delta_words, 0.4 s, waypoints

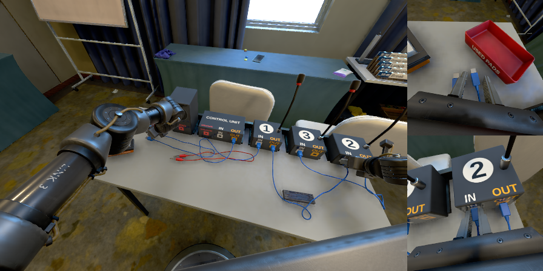R 603 561 354, 17 77 61, 96 0 -27, 15. L -264 594 559, -55 72 41, 59 0 80, 36. Base. Head -9 48. Camera 611, 0 74 67, 100 0 0

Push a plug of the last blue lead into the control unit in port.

R right 1 up 1 near 4 tipaway 0 close 15 L right 1 down 1 away 1 tipaway 0 close 36 B500500501 E501500
